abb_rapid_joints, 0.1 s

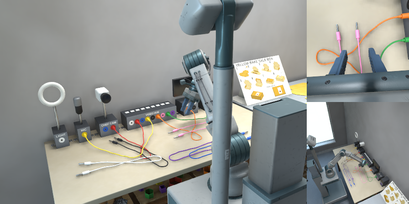R joints 0 39 -35 87 46 82 -137, 583 -117 115, 1 48 -88, 100 -2 0, 44. Torso joints 420. Base. Camera -633 593 703, 86 -37 -35, -41 -91 -6
MoveAbsJ [0.0,39.3,-35.5,86.5,46.3,81.8,-136.7], vmax, fine, tool0;
g_MoveTo 43.6;
Set_torso [419.9];
Set_base [0.0,0.0,0.0];

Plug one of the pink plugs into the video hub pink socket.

MoveAbsJ [-1.0,40.0,-33.3,87.2,46.3,81.1,-138.8], vmax, fine, tool0;
Set_base [-0.1,0.0,0.0];
